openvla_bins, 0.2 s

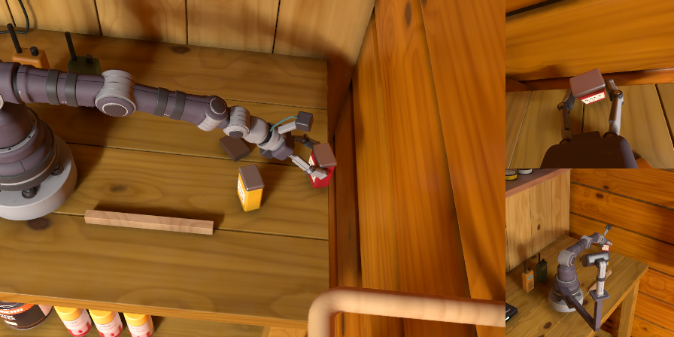R 116 -18 984, 75 30 59, 11 82 -56, 50. Camera 1731, 7 -57 -82

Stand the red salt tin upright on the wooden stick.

126 126 125 128 128 128 109
